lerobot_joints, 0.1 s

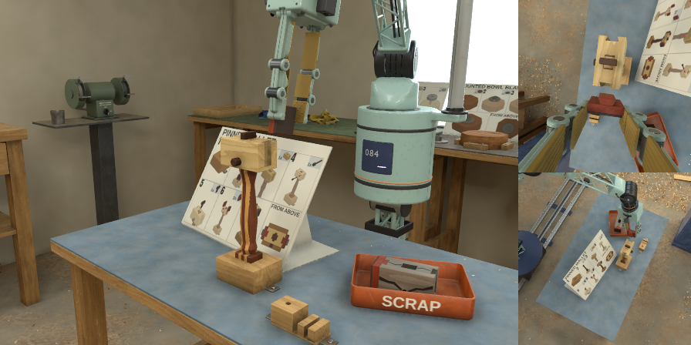R joints -18 47 67 -5 55 -70, 1004 287 370, 19 -1 -98, -98 0 -19, 55. Torso joints 165. Base. Camera 1706 853 463, -72 -66 -23, -68 74 0
{"j1.pos": -17.7, "j2.pos": 47.5, "j3.pos": 67.4, "j4.pos": -4.9, "j5.pos": 54.9, "j6.pos": -69.7, "grip.pos": 31, "t1.pos": 165.0, "forward.pos": 0.0, "left.pos": 0.0, "turn_left.pos": 0.0}

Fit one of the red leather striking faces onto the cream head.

{"j1.pos": -17.2, "j2.pos": 47.5, "j3.pos": 67.7, "j4.pos": -5.8, "j5.pos": 53.8, "j6.pos": -69.3, "grip.pos": 26, "t1.pos": 165.0, "forward.pos": 0.0, "left.pos": 0.0, "turn_left.pos": 0.0}
